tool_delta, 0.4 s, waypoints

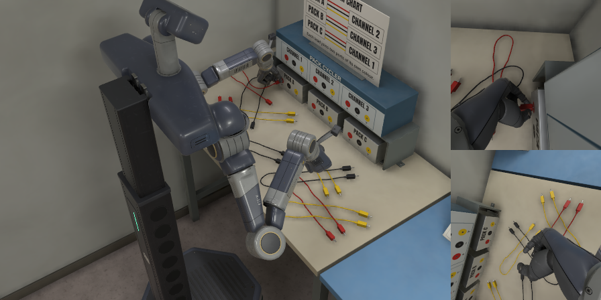R 229 1232 1274, 5 43 90, 48 78 -40, 13, tips 15 27 124, 15 66 125, 6 44 75, -10 40 66, -22 39 60. L 136 1366 1855, 66 74 8, 65 -52 -55, 0, tips 12 -37 123, 16 -59 126, 7 -45 63, -10 -43 56, -22 -41 51. Base. Camera 2266, -4 69 72, 100 6 0

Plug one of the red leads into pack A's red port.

R501501501500500500501t500500500i499501500m500500500r500500500l500500500 L508504505499501501499t511480492i505525489m500500500r500500499l501501501 B500500500
